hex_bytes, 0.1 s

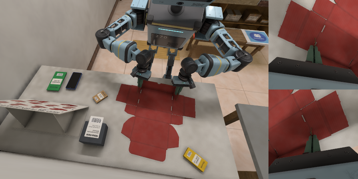R 48 703 473, -6 96 -26, -89 7 44, 2. L 292 705 416, -6 97 -25, -100 -6 0, 2. Base. Camera 770, 1 85 53, 100 -1 0

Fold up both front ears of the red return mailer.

8068088048067FB80CF7E800800800800800800F7F800800800
